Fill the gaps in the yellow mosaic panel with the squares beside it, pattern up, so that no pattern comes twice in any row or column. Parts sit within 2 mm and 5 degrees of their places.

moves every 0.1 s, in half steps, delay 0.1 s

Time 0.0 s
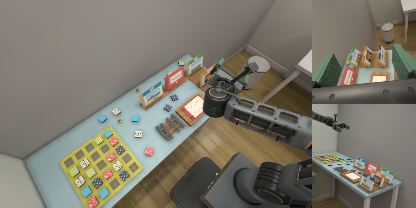C560 R576619353553521582580518443094e619593265

hold
B504500500
B515500500
B529500500
B543500500
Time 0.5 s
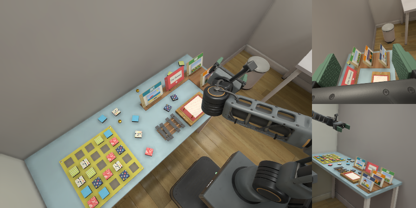C560 R574619355553521582580518444094e618593267

B554500499
B561500499
B563500499
B561500500
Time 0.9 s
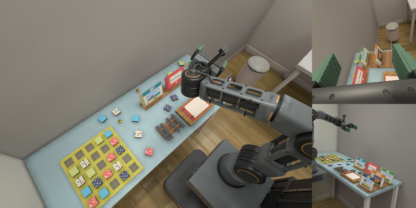C560 R558619372553521582580518443094e603593282

B555500500
B546500500
B533500500
B519500500
